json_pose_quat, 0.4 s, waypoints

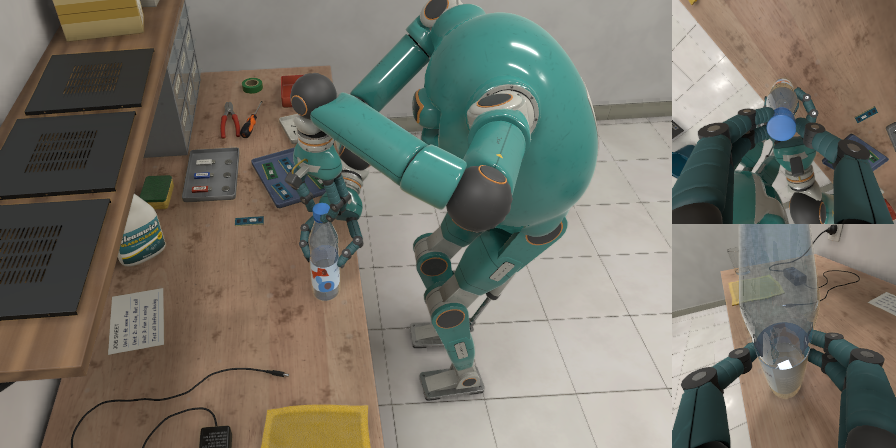R 415 328 98, 36 83 -43, 92 -39 1, 49, tips 0 -34 145, 12 32 147, -12 31 146. L 421 336 232, 0 0 -100, 77 -64 0, 22, tips 0 19 145, 12 -18 145, -12 -21 146. Camera 446 1161 965, -5 -73 -68, -100 8 -2
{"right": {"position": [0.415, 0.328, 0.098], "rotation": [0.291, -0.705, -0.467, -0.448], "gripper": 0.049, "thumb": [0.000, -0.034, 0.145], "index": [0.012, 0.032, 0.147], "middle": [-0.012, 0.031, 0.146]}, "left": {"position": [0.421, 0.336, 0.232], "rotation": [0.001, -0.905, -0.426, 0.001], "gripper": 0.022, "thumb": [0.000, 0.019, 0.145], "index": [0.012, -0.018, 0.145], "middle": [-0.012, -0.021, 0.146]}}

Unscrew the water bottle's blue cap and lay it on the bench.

{"right": {"rotation": [0.292, -0.705, -0.466, -0.447], "gripper": 0.034, "thumb": [0.000, -0.020, 0.142], "index": [0.012, 0.020, 0.144], "middle": [-0.012, 0.017, 0.143]}, "left": {"position": [0.421, 0.339, 0.231], "rotation": [0.000, -0.653, -0.758, 0.000], "gripper": 0.007, "thumb": [0.000, 0.006, 0.140], "index": [0.012, -0.010, 0.143], "middle": [-0.012, -0.008, 0.142]}}
